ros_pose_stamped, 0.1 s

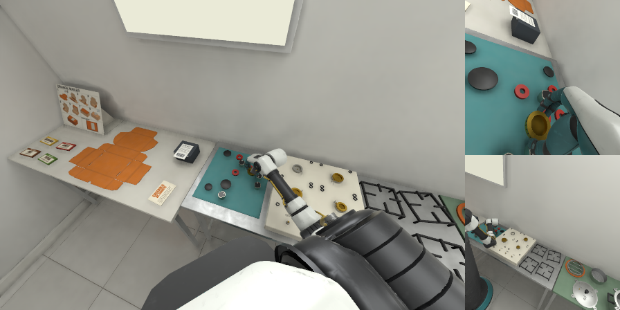R 455 -346 71, 0 0 -100, 98 18 0, 43, tips 15 16 124, 24 74 125, 6 74 125, -10 40 59, -21 40 53. Base. Head -26 49. Camera 61 -39 760, 59 -28 -75, -44 -90 0
pose: {position: {x: 0.4550, y: -0.3457, z: 0.0708}, orientation: {x: 0.642, y: 0.767, z: 0.001, w: 0.001}}
gripper: {position: 0.0429}
thumb: {thumb_x: 0.0153, thumb_y: 0.0161, thumb_z: 0.1244}
index: {index_x: 0.0237, index_y: 0.0744, index_z: 0.1254}
middle: {middle_x: 0.0058, middle_y: 0.0735, middle_z: 0.1253}
ring: {ring_x: -0.0096, ring_y: 0.0401, ring_z: 0.0593}
little: {little_x: -0.0213, little_y: 0.0399, little_z: 0.0534}
base: {forward: 0.0000, left: 0.0000, turn_left: 0.000}
head: {pan: -0.451, tilt: 0.851}

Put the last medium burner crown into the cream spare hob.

pose: {position: {x: 0.4415, y: -0.3805, z: 0.0894}, orientation: {x: 0.760, y: 0.650, z: -0.002, w: 0.001}}
gripper: {position: 0.0279}
thumb: {thumb_x: 0.0169, thumb_y: 0.0392, thumb_z: 0.1195}
index: {index_x: 0.0230, index_y: 0.0620, index_z: 0.1225}
middle: {middle_x: 0.0056, middle_y: 0.0616, middle_z: 0.1214}
ring: {ring_x: -0.0096, ring_y: 0.0406, ring_z: 0.0582}
little: {little_x: -0.0211, little_y: 0.0407, little_z: 0.0523}
base: {forward: 0.0000, left: 0.0003, turn_left: 0.000}
